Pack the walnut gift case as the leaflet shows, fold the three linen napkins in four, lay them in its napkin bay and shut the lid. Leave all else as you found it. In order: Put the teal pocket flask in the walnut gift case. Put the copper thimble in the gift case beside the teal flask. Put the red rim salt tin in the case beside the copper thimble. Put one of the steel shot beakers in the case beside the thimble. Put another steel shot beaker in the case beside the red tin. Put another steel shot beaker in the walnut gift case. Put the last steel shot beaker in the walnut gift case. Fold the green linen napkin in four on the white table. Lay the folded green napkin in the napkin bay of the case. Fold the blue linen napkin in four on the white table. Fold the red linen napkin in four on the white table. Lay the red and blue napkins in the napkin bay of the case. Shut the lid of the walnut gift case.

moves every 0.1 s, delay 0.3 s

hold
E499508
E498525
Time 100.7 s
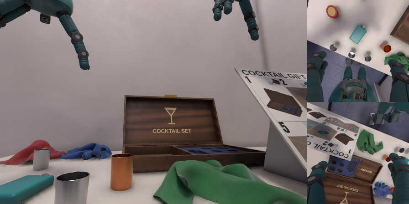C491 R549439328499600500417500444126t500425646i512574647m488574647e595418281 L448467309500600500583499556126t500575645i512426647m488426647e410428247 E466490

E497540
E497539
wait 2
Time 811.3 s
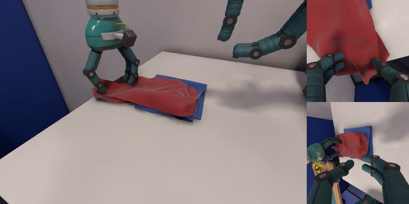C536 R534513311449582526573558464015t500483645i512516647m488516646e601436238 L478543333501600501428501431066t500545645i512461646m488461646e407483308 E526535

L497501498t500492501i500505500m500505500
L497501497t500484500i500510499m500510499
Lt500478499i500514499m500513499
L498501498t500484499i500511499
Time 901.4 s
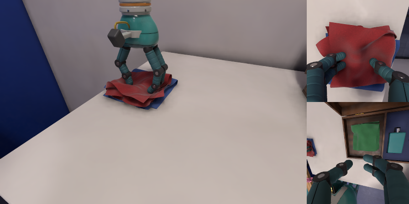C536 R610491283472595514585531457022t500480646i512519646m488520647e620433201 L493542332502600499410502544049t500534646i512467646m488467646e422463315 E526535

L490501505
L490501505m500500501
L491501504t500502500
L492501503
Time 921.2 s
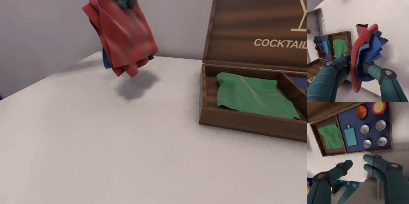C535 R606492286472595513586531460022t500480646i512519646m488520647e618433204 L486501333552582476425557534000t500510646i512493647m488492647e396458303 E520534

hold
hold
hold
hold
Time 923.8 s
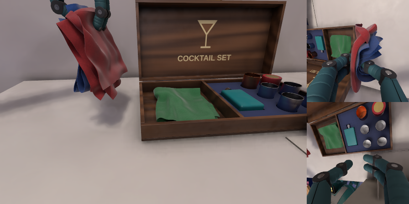C528 R578495320469595502595531494022t500480646i512519646m488520647e619436249 L476501325533594500406533497000t500510646i512493647m488492647e400455279 E503529

L524500504500499506500
L524500504500498506500
L524500504500498505500e531492508
L524500503500499505500
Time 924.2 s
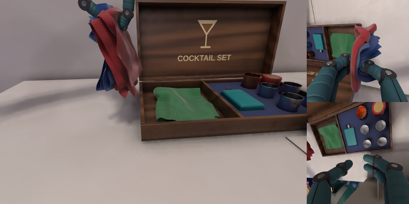C528 R578495320469595502595531494022t500480646i512519646m488520647e619436249 L486501327525597501403525495000t500510646i512493647m488493647e412453285 E503529

L525499503500499505500
L524501504500499506500
L524501504500499506500
L524500504500498505500
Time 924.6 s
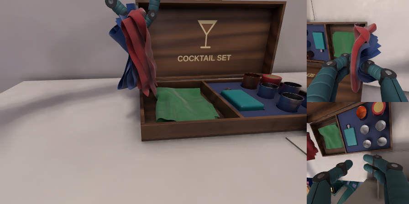C528 R578495320469595502595531494022t500480646i512519646m488520647e619436249 L497501328517599501402517493000t500510646i512493647m488493647e426451288 E503529

L523500504500498505500
L521500503500499505500
L516501502500499504500
L510500502
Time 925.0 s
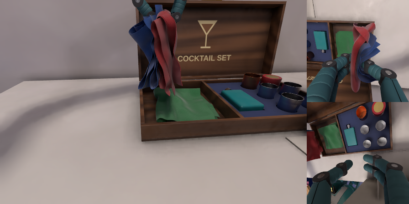C528 R578496320469595502595531494022t500480646i512519646m488520647e619436249 L507502330509600500401509490000t500510646i512493647m488493647e441450290 E503529

L505500501
hold
L500500500
hold
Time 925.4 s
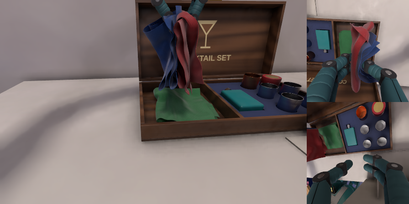C528 R578496320469595502595531494022t500480646i512519646m488520647e619436249 L513502331504600500401504489000t500510646i512493647m488493647e449450289 E503529

hold
hold
hold
hold
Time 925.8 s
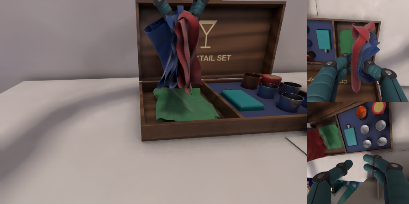C528 R578495320469595502595531494022t500480646i512519646m488520647e619436249 L513502331504600500401504489000t500510646i512493647m488493647e449450289 E503529

hold
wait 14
L503500500500500499500
L507501501501500497500
L514501502501500495500
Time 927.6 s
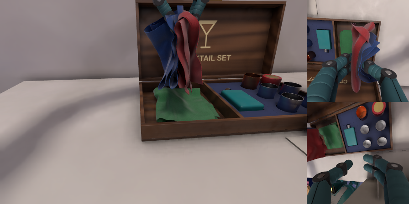C528 R578495320469595502595531494022t500480646i512519646m488520647e619436249 L513502331504600500401504489000t500510646i512493647m488493647e449450289 E503529

L519501502501500493500
L523501503501500491500e505503500
L523502503501500490500e504504501
L523502503501500490500e503506501
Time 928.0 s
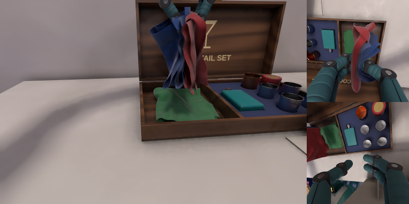C528 R578495320469595502595531494022t500480646i512519646m488520647e619436249 L518502332511599501401511489000t500510646i512493647m488493647e450452289 E503529

L523502502501500490500e504507501
L522504502501500490500
L521504503501500490500
L519506503501500491500
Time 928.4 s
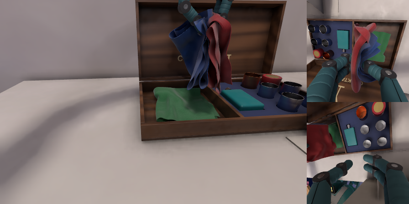C528 R578495320469595502595531494022t500480646i512519646m488520647e619436249 L529503333525597503404525490000t500510646i512493647m488493647e452454290 E503529

L517507502501500492500
L515508502501500493500
L514508502501500494500
L511507501500500495500
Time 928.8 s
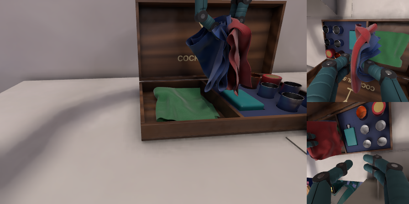C528 R578495320469595502595531494022t500480646i512519646m488520647e619436249 L538505335538592504408538490000t500510646i512493647m488492647e454458290 E503529

L508505501500500496500
hold
hold
hold
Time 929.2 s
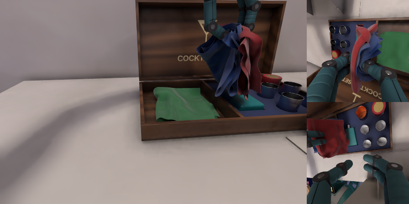C528 R578495320469595502595531494022t500480646i512519646m488520647e619436249 L543508335545589504411545490000t500510646i512493647m488492647e455462290 E503529

hold
hold
hold
hold
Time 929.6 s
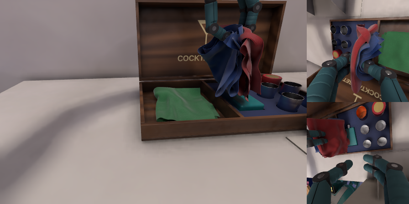C528 R578495320469595502595531494022t500480646i512519646m488520647e619436249 L543508335545589505411545491000t500510646i512493647m488492647e455462290 E503529

hold
hold
hold
hold
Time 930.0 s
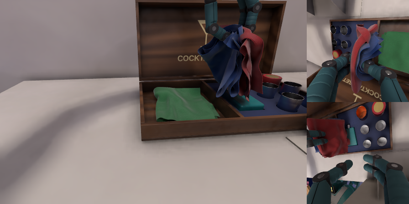C528 R578495320469595502595531494022t500480646i512519646m488520647e619436249 L543508335545589505411545490000t500510646i512493647m488492647e455462290 E503529

hold
hold
hold
hold
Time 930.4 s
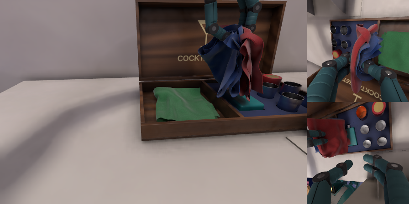C528 R578495320469595502595531494022t500480646i512519646m488520647e619436249 L543508335545589505411545490000t500510646i512493647m488492647e455462290 E503529

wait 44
L499499499500499500500
L497498499500497501500
L493496499499495503500
L489495499499493505500
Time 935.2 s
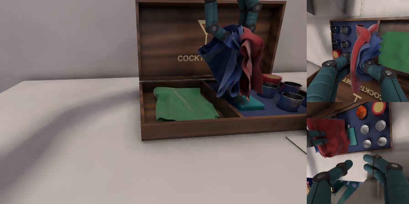C528 R578495320469595502595531494022t500480646i512519646m488520647e619436249 L543508335545589505411545490000t500510646i512493647m488492647e454462290 E503529

L487494498499490506500
L485493497498489506500
L484492497498489506500e495484498
L485492497498488507500e497484498
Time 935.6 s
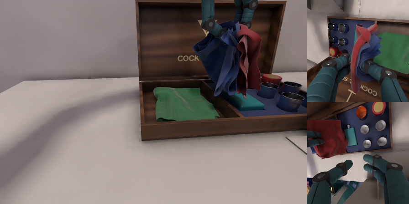C528 R578495320469595502595531494022t500480646i512519646m488520647e619436249 L538506335539592508410539480000t500510646i512493647m488492647e452459290 E503529

L486492498498487507500e499486498
L487496498497486506500e500490499
L489493499497485505500
L491496498496484504500
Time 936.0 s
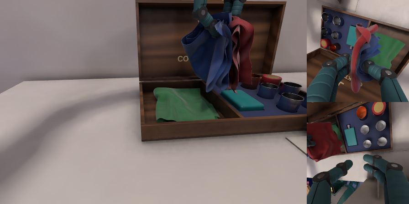C528 R578496320469595502595531494022t500480646i512519646m488520647e619437249 L532504333528595511412530463000t500510646i512493647m488493647e451453290 E503529

L494499498496482503500
L495499499496482502500
L496499500496482502500
L496499499496481502500
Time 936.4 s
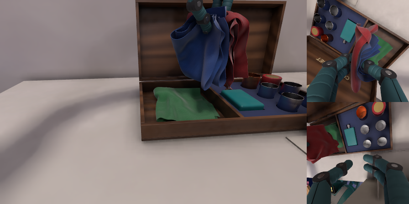C528 R578495320469595502595531494022t500480646i512519646m488520647e619436249 L527502333519597511422522441000t500510646i512493647m488493647e451450289 E503529

L496499499497481502500
L495499500497481502500
L495500500496482502500e506495498
L496499499496482502500
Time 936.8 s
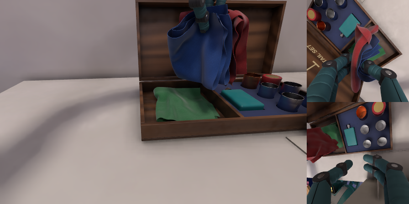C528 R578495320469595502595531494022t500480646i512519646m488520647e619436249 L525501332514599510441517421000t500510646i512493647m488493647e453448288 E503529

L496499499496481502500
L495500499496481503500
L495500500496482503500
L496499500497482502500
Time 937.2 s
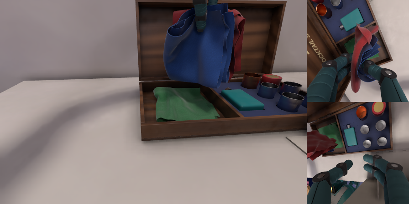C528 R578495320469595502595531494022t500480646i512519646m488520647e619436249 L523501332508599507466510407000t500510646i512493647m488493647e455447288 E503529

L496499500497481502500
L496499499496481503500
L497499500496482502500
L499499501497482500500
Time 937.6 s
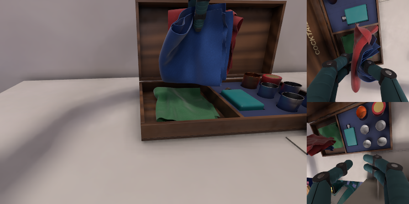C528 R578495320469595502595531494022t500480646i512519646m488520647e619436249 L521501332503600504493504400000t500510646i512493647m488493647e458447287 E503529

L501500501497481499500
L502501501497481498500e504500499
L503501501497481497500
L504500502497481497500
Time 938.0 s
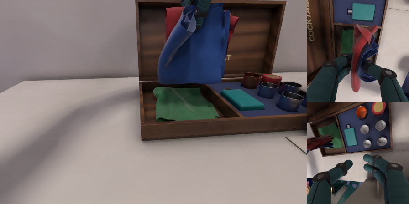C528 R578495320469595502595531494022t500480646i512519646m488520647e619436249 L521501332502600498520498402000t500510646i512493647m488493647e460448287 E503529

L504501502497482497500
L504500502497482498500
L503500502497481498500
L504501501497481497500
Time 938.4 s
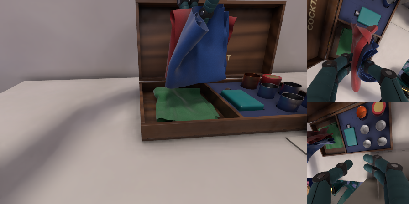C528 R578495320469595502595531494022t500480646i512519646m488520647e619436249 L522501332507600495546492412000t500510646i512493647m488493647e461449287 E503529

L504501501497482497500
L504501502497482497500
L503501502497481497500e497498501
L503500502497481498500
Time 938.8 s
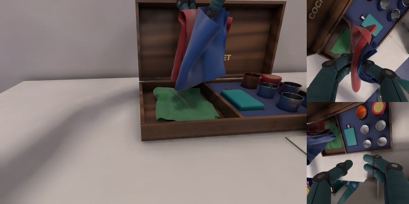C528 R578495320469595502595531494022t500480646i512519646m488520647e619436249 L524501333513599493569486429000t500510646i512493647m488493647e461450287 E503529

L504499501497481498500
L504501501497482498500
L504502502497482497500
L505501502498483496500
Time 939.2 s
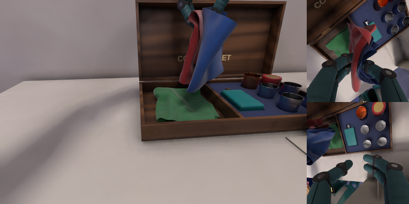C528 R578495320469595502595531494022t500480646i512519646m488520647e619436249 L526501334518598493585480452000t500510646i512493647m488493647e461449287 E503529

L506501502498484496500
L507502501498486495500
L508503501499488494500
L508503502499490494500
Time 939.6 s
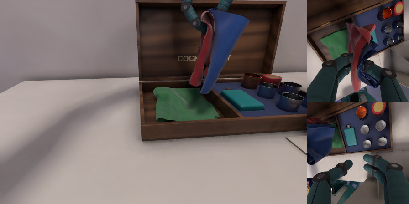C528 R578495320469595502595531494022t500480646i512519646m488520647e619436249 L528502335525597495594475476000t500510646i512493647m488493647e458450288 E503529

L508503502499491494500
L508504502500491494500
L508503502500491494500e492499502
L508503502500491494500
